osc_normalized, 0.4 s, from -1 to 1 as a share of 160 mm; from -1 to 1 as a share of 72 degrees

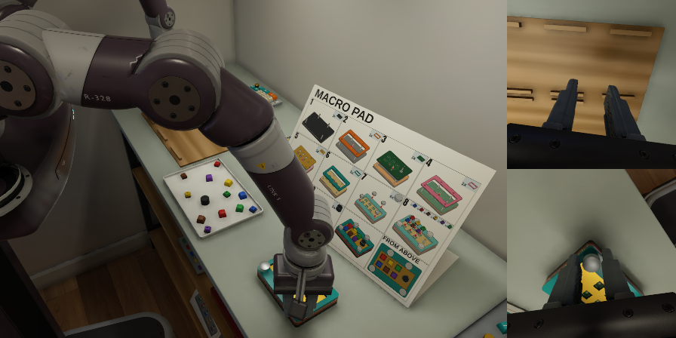R 499 -315 45, -1 1 -100, -96 29 1, 28. L 365 441 120, -1 -1 -100, -15 99 0, 36. Base. Camera 321 -674 683, 20 75 -63, 96 -27 -1

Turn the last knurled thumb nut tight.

[0.002, 0.000, 0.001, 0.006, 0.000, 0.697, 0.40, 0.000, 0.000, 0.000, 0.000, 0.000, 0.000, 0.24, 0.000, 0.000, 0.000]
